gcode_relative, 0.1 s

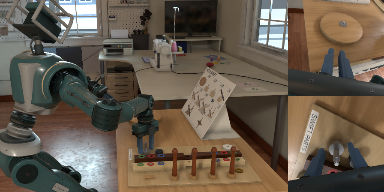R 312 -392 31, 0 -1 -100, 100 9 0, 50. L 460 126 87, 50 -69 -52, -80 -59 1, 12. Base. Camera -391 -1362 625, 56 78 -29, 81 -59 -1

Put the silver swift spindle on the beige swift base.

T1 G91 G1 X-0.5 Y-0.1 Z-1.2
